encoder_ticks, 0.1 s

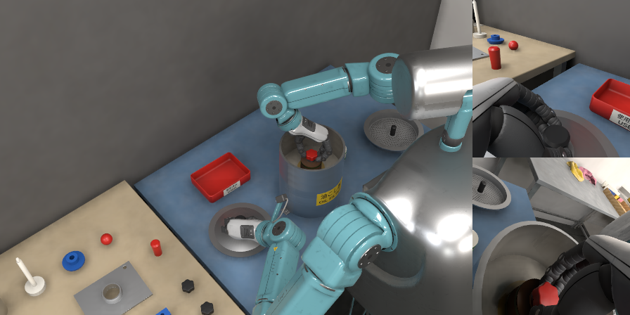R joints 94 -12 -99 51 105 -116 -160, 441 4 173, 0 1 -100, -70 -72 -1, 23, tips 16 27 124, 23 65 126, 4 65 125. L joints 6 40 -40 122 -25 -72 134, 456 236 47, 62 -35 -71, -49 -87 0, 24, tips 15 -27 124, 21 -66 125, 5 -65 125. Torso joints 294. Base. Camera -305 686 1283, 58 -34 -74, -57 -82 -6
3122,1906,917,2633,3243,732,224,23,16,27,124,23,65,126,4,65,125,2116,2504,1593,3438,1769,1226,3569,24,15,-27,124,21,-66,125,5,-65,125,294,0,0,2048

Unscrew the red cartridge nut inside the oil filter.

3121,1904,917,2629,3242,731,226,9,17,49,118,21,50,121,5,58,122,2116,2504,1593,3438,1767,1226,3569,9,18,-51,117,20,-50,119,4,-58,122,294,0,0,2048
